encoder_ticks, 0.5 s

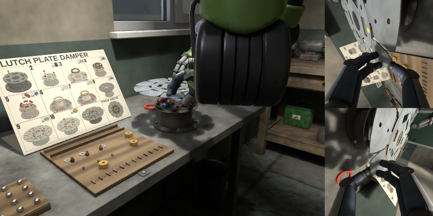R joints 20 12 85 23 -90 -122, 538 -216 147, 0 85 -53, -36 49 79, 2, tips 0 -15 145, 12 9 147, -12 -1 143. L joints -59 -14 113 -24 -98 37, 386 -6 145, 85 -6 -53, -46 39 -80, 3, tips 0 16 144, 12 -9 146, -12 1 143. Torso joints 795. Base. Camera -84 556 347, 64 -70 -32, -74 -67 -1
2274,2185,3011,2314,1023,657,2,0,-15,145,12,9,147,-12,-1,143,1380,1887,3336,1772,933,2469,3,0,16,144,12,-9,146,-12,1,143,795,0,0,2048

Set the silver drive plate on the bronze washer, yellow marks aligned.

2272,2179,3024,2310,1024,658,0,0,-1,139,12,-5,141,-12,-3,141,1379,1886,3340,1772,923,2465,0,0,3,139,12,5,141,-12,2,142,795,1,-2,2047
